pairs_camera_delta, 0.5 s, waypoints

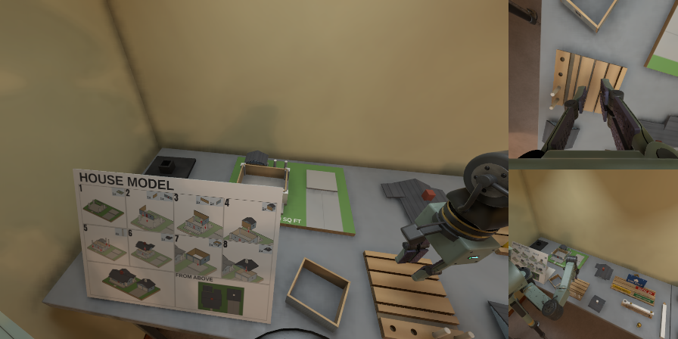R 321 190 436, 0 74 67, -9 -67 74, 24. Base. Camera 1318, 0 -74 -67

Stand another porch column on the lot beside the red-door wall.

position x=+47 y=+76 z=-52 rotation rx=-0.1 ry=-0.3 rz=-0.3 | base forward=+0 left=+0 turn_left=+0.0
